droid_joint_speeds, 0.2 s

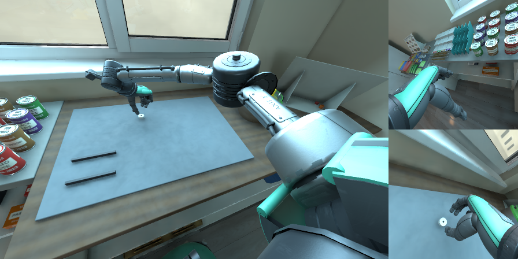R joints 105 22 -105 69 58 -85 102, 678 -173 66, 2 -4 -100, 65 -76 5, 38, tips 15 20 125, 23 73 125, 6 73 125, -10 40 66, -22 39 60. L joints 13 53 38 135 49 -115 37, 389 429 212, 0 0 -100, -86 -51 0, 96, tips 15 12 123, 21 -106 124, 4 -106 125, -13 -107 122, -28 -104 102. Torso joints 183. Base. Head -35 35. Camera 160 -50 450, 54 -47 -70, -56 -82 12

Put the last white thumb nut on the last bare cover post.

[-0.18, -0.11, -0.02, -0.18, -0.10, 0.13, 0.05, 0.60, 0.000, 0.000, 0.000, 0.000, 0.000, 0.000, 0.000, 0.000, 0.000, 0.000, 0.000, 0.000, 0.000, 0.000, 0.000, 0.00, 0.00, 0.01, 0.01, 0.00, 0.00, 0.00, 0.00, 0.000, 0.000, 0.000, 0.000, 0.000, 0.000, 0.000, 0.000, 0.000, 0.000, 0.000, 0.000, 0.000, 0.000, 0.000, 0.000, 0.000, 0.000, 0.00, 0.00, 0.00]
